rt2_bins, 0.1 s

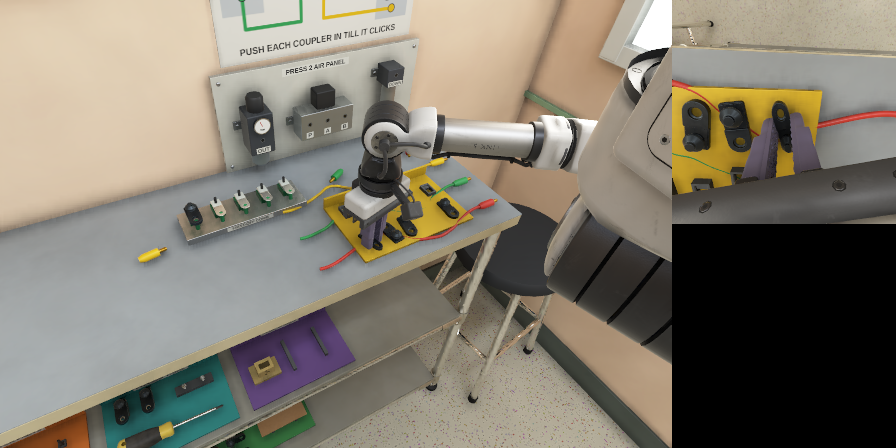R 611 17 18, 0 0 -100, -44 90 0, 15. Base. Camera 134 255 561, 68 -24 -69, -30 -95 3

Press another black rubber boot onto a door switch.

0 128 128 134 128 128 128 254 128 128 128
